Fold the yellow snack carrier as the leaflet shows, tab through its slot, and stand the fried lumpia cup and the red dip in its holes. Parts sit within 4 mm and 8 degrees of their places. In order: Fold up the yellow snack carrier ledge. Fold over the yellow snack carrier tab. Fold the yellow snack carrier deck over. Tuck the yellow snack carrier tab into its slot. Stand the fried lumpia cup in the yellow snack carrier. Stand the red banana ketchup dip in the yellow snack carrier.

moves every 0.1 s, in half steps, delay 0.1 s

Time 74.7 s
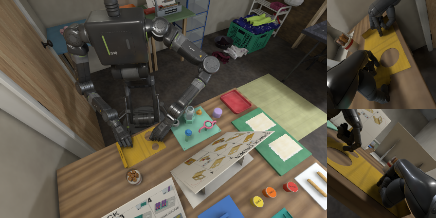C554 R444701331531581450551441437000t521544580i517547624m506543575r490540567l478538560e359670423 L484703346493600494578509562033t514487609i516421609m506456574r490460566l479461560e556629414

L488482493498500502500t502498500
L484480491496500504500
Ri501496498 L479482489494500508500t502496499
L477492487
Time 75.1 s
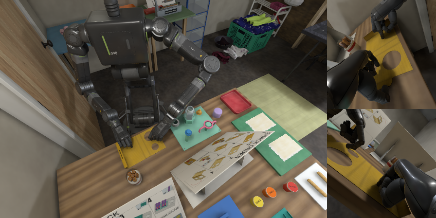C554 R444701330531581450551441437000t521544580i517547624m506543575r490540567l478538560e359670423 L482700345491599493578511562035t515488610i516421609m506456574r490460566l479461560e556629414

Ri501496499 L475506485t502495498
Ri501495498 L471516485t502494498
L469522485
Ri500496499 L475526487t500497500
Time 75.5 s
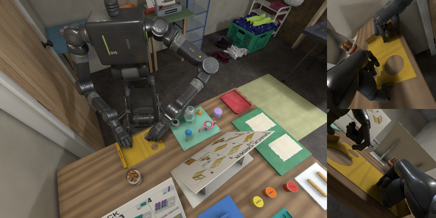C554 R443701330530581449551441437000t521544580i518547624m506543575r490540567l478538560e359670423 L478700343490599492578513562031t517485607i516421609m506456574r490460566l479461560e554630413

Ri500496499 L488514491
L494510496
Ri500497499 Lt499500501
L506498502
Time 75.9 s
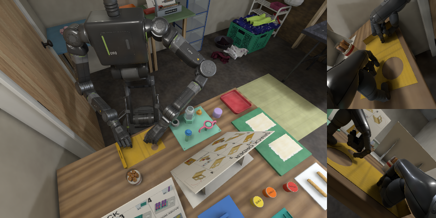C554 R443701330530581450551441437000t521544580i517548625m506543575r490540567l478538560e359670423 L476702341489599491578514562029t516483607i516421609m506456574r490460566l479461560e552632411

L514488505t500501502
L521486513502500498500
L521494523504500496500t500502501
L506502536504502496500t500501500
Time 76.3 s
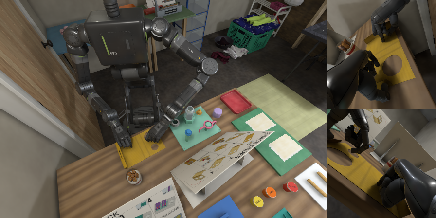C554 R443701330531581450551441437000t521544580i517548625m506543575r490540567l478538560e359670423 L479701344490599492578512562030t516484609i516421609m506456574r490460566l479461560e554631413

L484506549504506498500
L478506539502506498500
L489502517
hold
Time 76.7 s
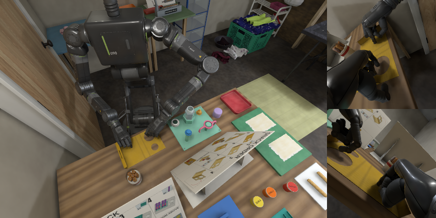C554 R443701330531581449551441437000t521544580i517548625m506543575r490540567l478538560e359670423 L477702352492600494580510560031t516485609i516421609m506456574r490460566l479461560e556631416

Ri501495498
hold
hold
Ri501494498
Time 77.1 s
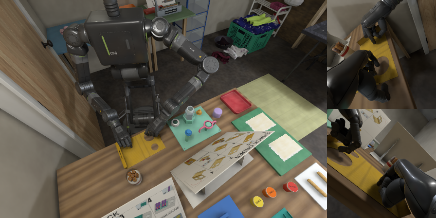C554 R443701330531581449551441437000t521544580i517548625m506543575r490540567l478538560e359670423 L477702352492600494580510559031t516485609i516421609m506456574r490460566l479461560e556631417

Ri501495498 L502502496
Ri501494498
Ri501495498 L500502496
Ri500497499
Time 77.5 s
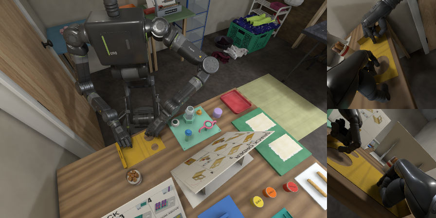C554 R443701330531581449551441437000t521544580i517547624m506543575r490540567l478538560e359670423 L477702352492600494580510560031t516485609i516421609m506456574r490460566l479461560e556631416

hold
L498502498
R496522498i501496498 L496508496
R494522496 L494514494
R494522496 L494512494
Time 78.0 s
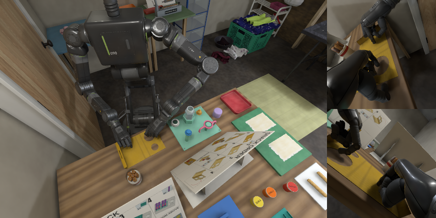C554 R443701330531581450551441437000t521544580i517548625m506543575r490540567l478538560e359670423 L477702352492600494580510559031t516485609i516421609m506456574r490460566l479461560e555631416

L494510494t500501500
Ri500499500 L486508491e491502486
L481506489t500501501e489504484
Ri500497499 L486502491
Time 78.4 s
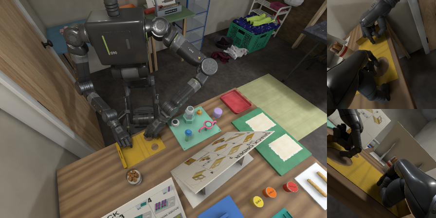C554 R443701330531581450551441438000t521544580i517549625m506543575r490540567l478538560e359670423 L475703351493600494580510559032t515485607i516421609m506456574r490460566l479461560e554632415

Ri501493498 L494498494
L494488494500502504500
Ri501493497 L494478494498502506500
L490466494494502506500
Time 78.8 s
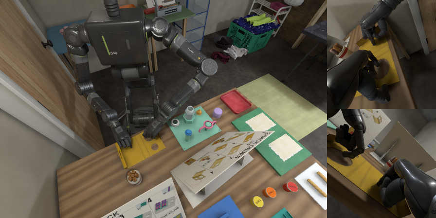C554 R443701330531581450551441438000t521544580i517547624m506543575r490540567l478538560e359670422 L474702350492599494580510559033t516487609i516421609m506456574r490460566l479461560e553632413

L486456493494502508500t500498500
L479448489494504510500t500497499
L473444485493504512500
Ri500496499 L467440481487504517500t499496498
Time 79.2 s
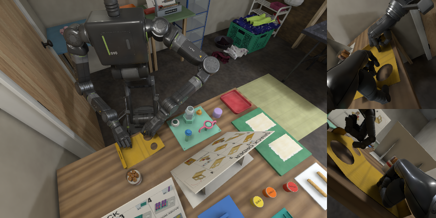C554 R443701330530581449551441437000t521544580i517547624m506543575r490540567l478538560e359670422 L472693349486599491581517557034t516488610i516421609m506456574r490460566l479461560e555629414

L461440478485504523500t499495498
Ri500497499 L457444476483504525500
Ri501495498 L455452474483504525500
L453456472485504525500
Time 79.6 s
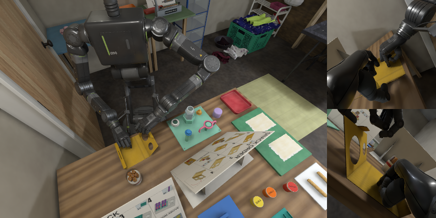C554 R442701330530581449551441437000t521544580i517549625m506543575r490540567l478538560e359670422 L463681345471594481578535552030t515484607i516421609m506456574r490460566l479461560e556628413

L457464474487504523500
Ri501493497 L469476481491502516500
L496494496494500508500t500500501
L539516520e524496539
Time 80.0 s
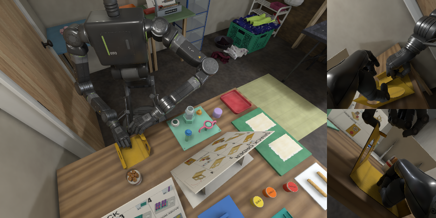C554 R442701330531581449551441437000t521544580i517549625m506543575r490540567l478538560e359670423 L456674341458587474574549547030t515484608i516421609m506456574r490460566l479461560e553629411

L582528538500502502500e535502574
Ri501492497 L606512533t501501500
L605490511
Ri501493497 L587482474500498500500t500501500
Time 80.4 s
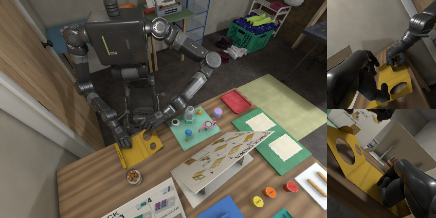C554 R443701330531581449551441437000t521544580i517549625m506543575r490540567l478538560e359670423 L473677347457587474573550546031t516485608i516421609m506456574r490460566l479461560e560629424

Ri501492497 L568486443500492500500
L547500424500490500500
L531510431500492498500
L514510457
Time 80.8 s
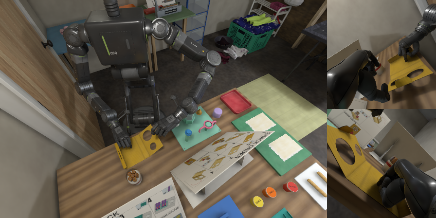C554 R443701330531581449551441437000t521544580i517548625m506543575r490540567l478538560e359670423 L486676336458586472571550549031t515485608i516421609m506456574r490460566l479461560e560630427

hold
L500500498500498500500
hold
hold
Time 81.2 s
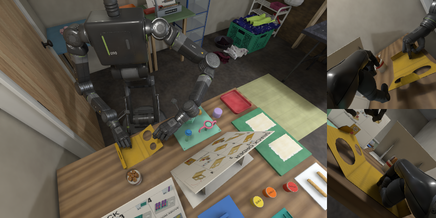C554 R443701330531581449551441437000t521544580i517548625m506543575r490540567l478538560e359670423 L488676333459587471570550551031t515485608i516421609m506456574r490460566l479461560e559631424

Li500499501
Lt501503505i500495507m500500506
Lt503511512i502486514m499496525
Lt500519514i504480513m499472544
Lt498521509i505484507m500448540
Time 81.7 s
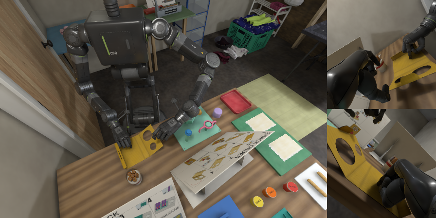C554 R443701330531581449551441437000t521544580i517548625m506543575r490540567l478538560e359670423 L488676333459587471570550551039t517490615i516413618m505457585r490460566l479461560e559631424

Lt499515502i504491501m501452522
Lt499507500i505496500m501469505
Lt500503499m501483500
Li502499500
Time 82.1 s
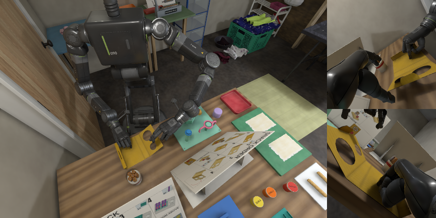C554 R443701330531581449551441437000t521544580i517548625m506543575r490540567l478538560e359670423 L488676333459587471570550551094t516510623i521396625m506406625r490460566l479461560e559631424

R498522500 L498504492t500496501i500507501m500505500
R496522498 L497514478504494496500t500492501i500506501m500505500e495496480
R494522496 L495528468504490494500t499492501i500505500m500505500e491498470
R494522496 L491540474t500494500i500505500m500505500
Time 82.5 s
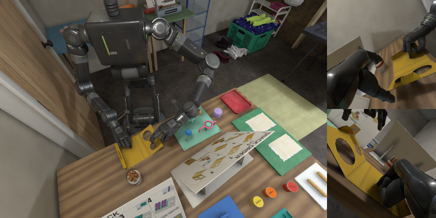C554 R443701330531581449551441437000t521544580i517548625m506543575r490540567l478538560e359670422 L487678331461587471570549552092t515508624i524400625m506400625r490460566l479461560e558631423

R494522496 L485546485502498498500t500495500i500505500
L479540489t500494500i500505500m500505500
L475530487t500494500i500505500m500505500
L477520487t500494500i500505500m500505500
